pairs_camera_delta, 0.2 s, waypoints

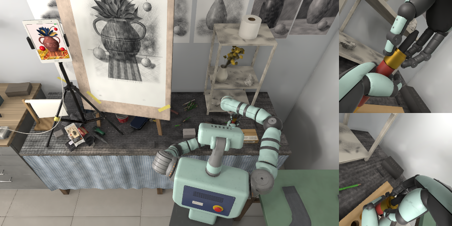R 431 37 1547, -4 64 77, 99 -10 13, 20, tips 13 22 104, 20 56 105, 4 53 106. L 480 79 1589, 100 7 7, 0 72 -69, 0, tips 29 -55 86, 17 -33 55, 4 -33 54. Base. Camera 1382, 0 -66 -75

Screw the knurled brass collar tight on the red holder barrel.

R: position x=+0 y=+0 z=+0 grip=+2 thumb thumb_x=+0 thumb_y=-1 thumb_z=+0 index index_x=+0 index_y=+2 index_z=+0 middle middle_x=+0 middle_y=+2 middle_z=+0 | L: position x=+0 y=+0 z=+0 thumb thumb_x=+0 thumb_y=-1 thumb_z=-1 index index_x=+2 index_y=-7 index_z=-7 middle middle_x=+1 middle_y=-9 middle_z=-5 | base forward=+0 left=+0 turn_left=+0.0
